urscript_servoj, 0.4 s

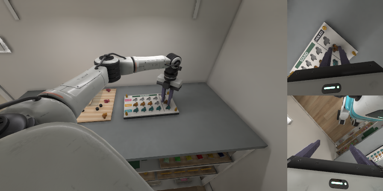R joints -8 136 52 107 -34 103 -130, 292 -231 383, 0 0 -100, 0 100 0, 128. L joints 86 35 -90 60 -92 86 33, 594 299 32, 0 0 -100, 14 -99 0, 29. Torso joints 325. Base. Head 43 39. Camera 133 58 485, 57 53 -63, 68 -73 0
servoj([-0.1460, 2.3766, 0.9005, 1.8672, -0.5862, 1.7902, -2.2749]) # right
rq_move(0) # right
servoj([1.5013, 0.6169, -1.5749, 1.0426, -1.5978, 1.5041, 0.5702]) # left
rq_move(197) # left
set_torso([0.325])
set_base([0.000, 0.000, 0.0000])
set_head([0.7502, 0.6812])

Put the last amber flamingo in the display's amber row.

servoj([1.5272, 0.6287, -1.5684, 1.0630, -1.5909, 1.5340, 0.5688]) # left
set_base([0.000, 0.000, -0.0002])
